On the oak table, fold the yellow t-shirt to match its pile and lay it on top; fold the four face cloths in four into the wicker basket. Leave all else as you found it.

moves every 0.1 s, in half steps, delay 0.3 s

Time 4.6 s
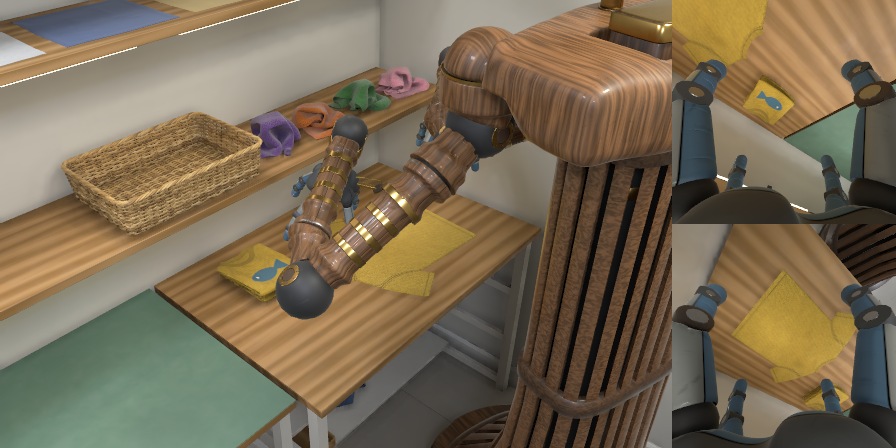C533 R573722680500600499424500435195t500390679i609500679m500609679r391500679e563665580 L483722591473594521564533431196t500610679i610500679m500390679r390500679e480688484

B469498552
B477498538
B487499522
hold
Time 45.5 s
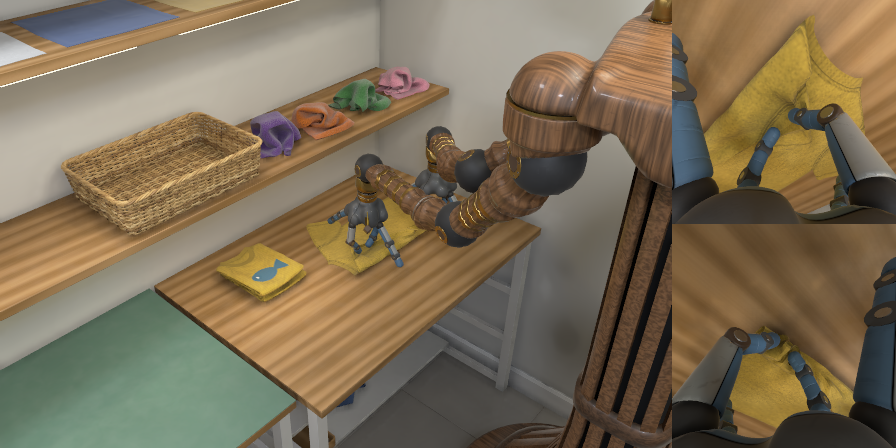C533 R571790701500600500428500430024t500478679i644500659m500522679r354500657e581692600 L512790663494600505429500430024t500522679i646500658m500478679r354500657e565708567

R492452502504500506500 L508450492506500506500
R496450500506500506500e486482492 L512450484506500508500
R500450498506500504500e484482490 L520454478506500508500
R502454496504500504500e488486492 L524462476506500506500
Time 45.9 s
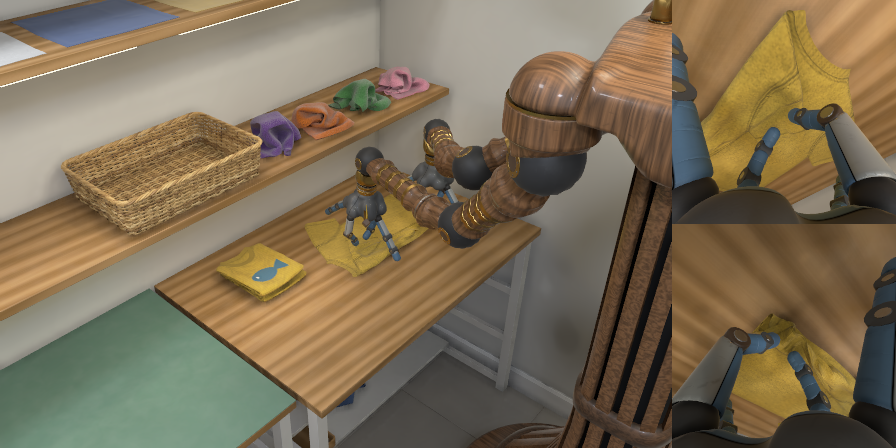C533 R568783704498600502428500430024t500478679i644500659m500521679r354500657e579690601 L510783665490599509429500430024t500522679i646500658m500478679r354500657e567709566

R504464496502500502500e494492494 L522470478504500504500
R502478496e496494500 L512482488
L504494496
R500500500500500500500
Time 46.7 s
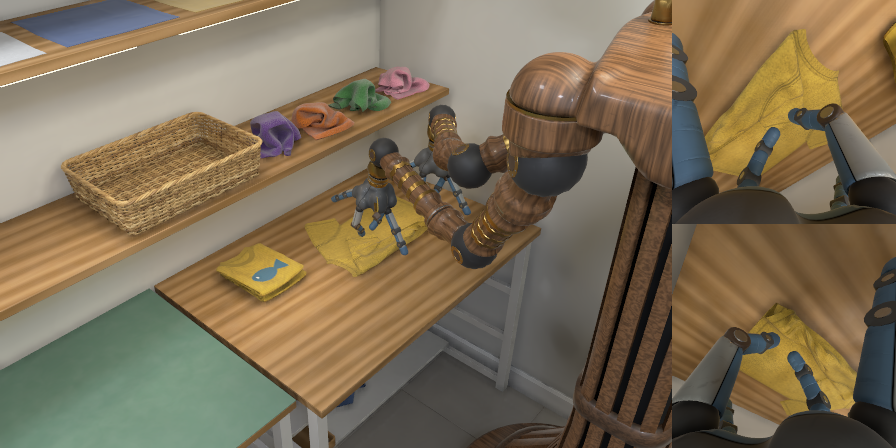C533 R568772704494600506429500430023t500478679i644500659m500521679r354500657e575686596 L515772660485598514429499430024t500522679i646500658m500478679r354500657e574718558

R494502500500520500500t500483500m500517500 L496500488500482498500t500517500m500483500
R492502502500522500500t500482500m500519500 L496500486500478498500t500517499m500481500
R492502502498524500500 L494500484500476496500t500512499
R494504502498526500500e496484516 L494500482500474496500t500507500
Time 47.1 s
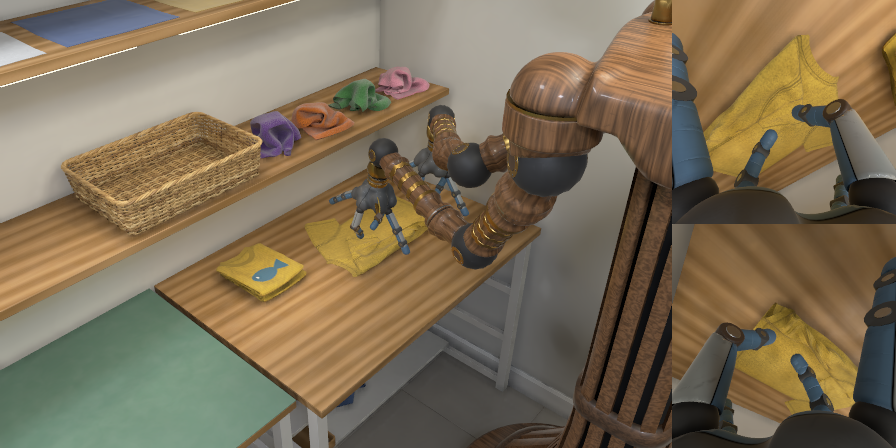C533 R568772704494600506424500435044t500468679i644500659m500531678r354500657e575686596 L515772658485598513434500425043t500532679i646500658m500470679r354500657e574718557

R494504502498526500500 L496500484500472496500
R490504502498528500500 L496500482500470496500
R492506502498532500500 L494502482500468496500
R492506502500532500500 L492504482500466496500
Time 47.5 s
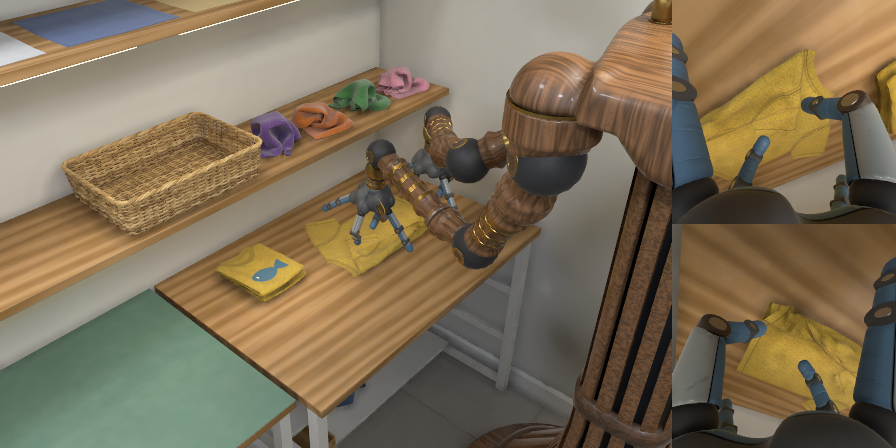C533 R566774705495600506413499451074t500453679i644500659m500547679r354500657e574683598 L513773655485598510450501413074t500547679i646500658m500454679r354500657e574718557

R492506502500534498500e496488516 L492504484500464494500
R492508500498534498500 L492504484500464494500
R492508500498534500500 L492506486500464494500
R494510502498536500500 L492510488498464494500
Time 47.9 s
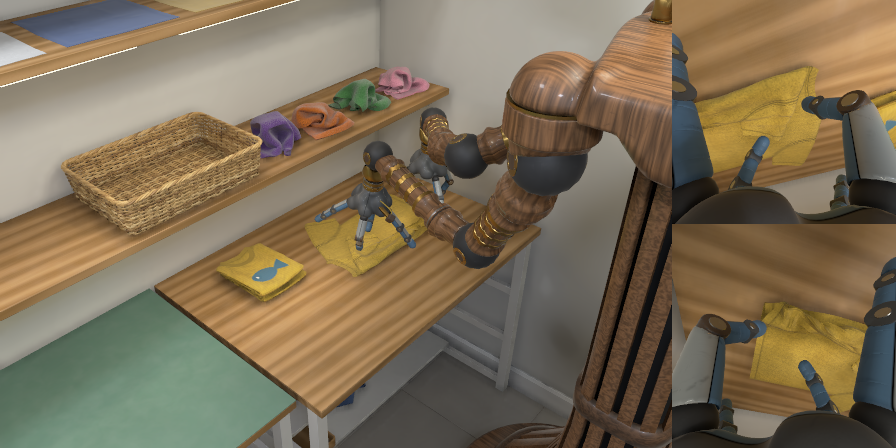C533 R564775706497600505404499474075t500453679i644500659m500547679r354500657e574681600 L512774652487599507474503404075t500547679i646500658m500453679r354500657e575717557

R494510502498536500500 L490512488498464496500
R494512500498536500500e502492522 L488512490500464496500e498484520
R496512498498536500500e502490522 L490512494500464494500
R496510498498534500500e504494522 L492512496500464494500
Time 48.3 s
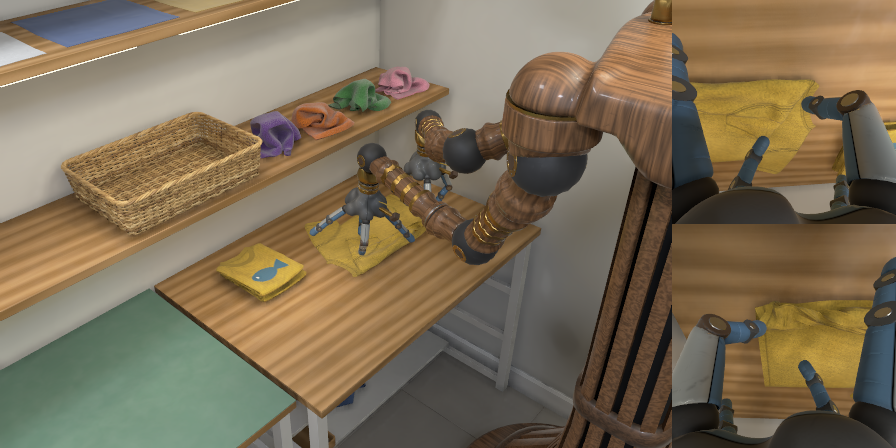C533 R562778707499600504400499501075t500453679i644500659m500547679r354500657e573679603 L510776649490599503502503400075t500547679i646500658m500453679r354500657e575716559

R496510500498532500500e506498520 L492516494500464496500
R496512498498532500500e504498520 L490516496500466496500
R498510498498532500500 L490514498500468496500
R496510500498530500500 L490514498500470496500
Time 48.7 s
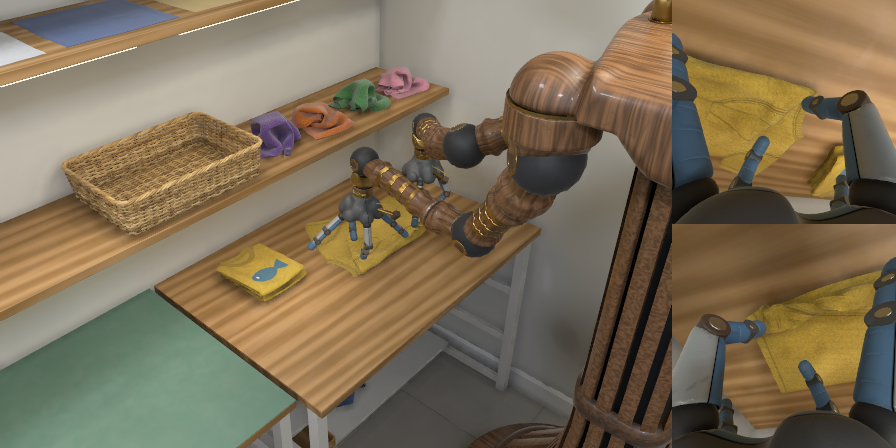C533 R561781707500600502404500528075t500453679i644500659m500547679r354500657e573677606 L508779648494600500530502405075t500547679i646500658m500453679r354500657e574713563

R498510500500528500500 L490512498500472496500
R500510498500526500500 L492512498500474496500
R498508496498524500500 L494512498500476498500
R498506498498520500500 L494510500500478498500
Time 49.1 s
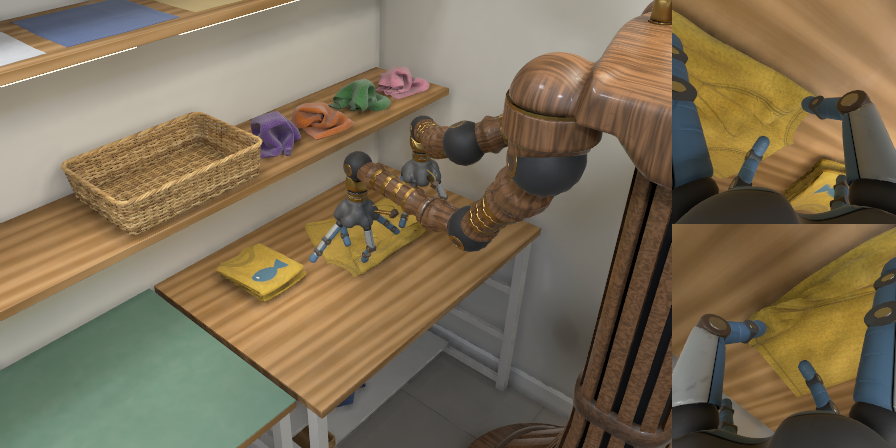C533 R560784707501600500414500551075t500453679i644500659m500547679r354500657e574677609 L506783648497600499553500415075t500547679i646500658m500453679r354500657e573711566

R500506498498518500500 L494510500502480498500
R500504498500516500500 L494508498502482498500
R500502498500510500500 L498504496500490498500
hold
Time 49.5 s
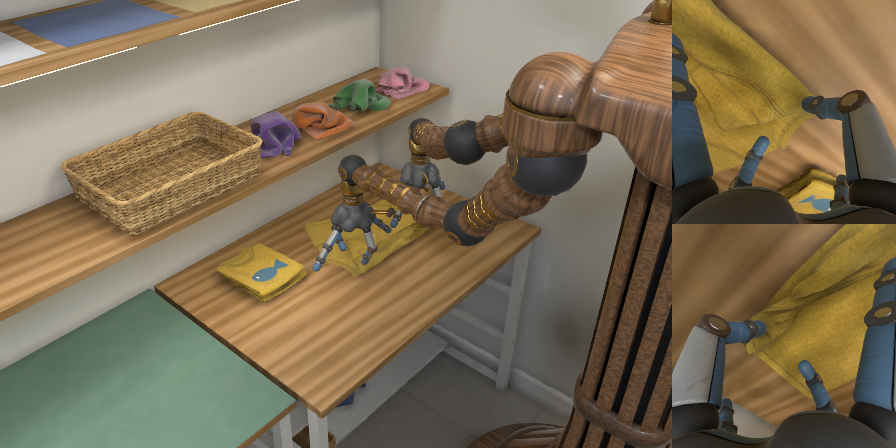C533 R560786707501600499424501565075t500453679i644500659m500547679r354500657e574677611 L504786648500600498567499426075t500547679i646500658m500453679r354500657e570709568

hold
hold
hold
hold
R500496496
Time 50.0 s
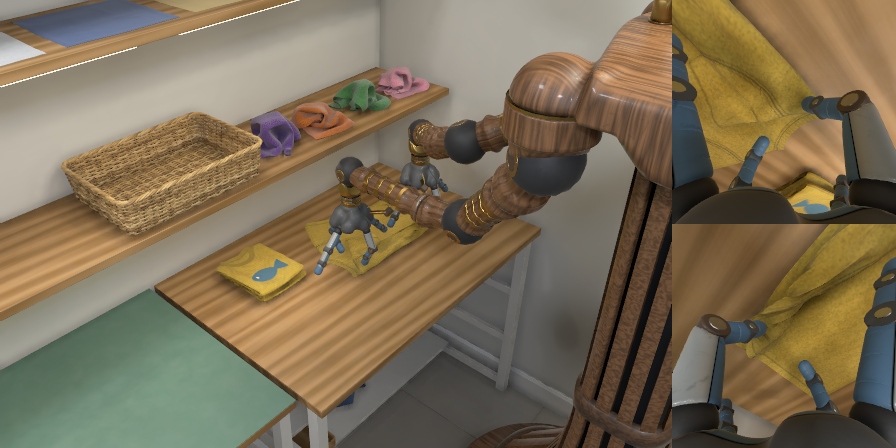C533 R560787707501600499428502570075t500453679i644500659m500547679r354500657e575678612 L503787648501600498572498430075t500547679i646500658m500453679r354500657e569708568

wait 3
R502504498e504498514 L502504498
R502510498 L502510498
R502514500 L502516498
R502516500500500498500 L502516500
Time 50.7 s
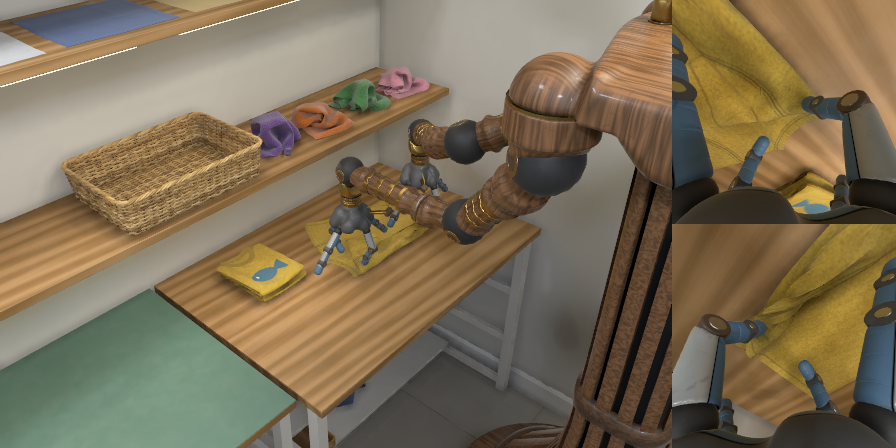C533 R559787707501600499428502570075t500453679i644500659m500547679r354500657e575677611 L503787648501600498572498430075t500547679i646500658m500453679r354500657e569708568

R502514500 L502514500
R502510498 L502512498
R504506498
hold
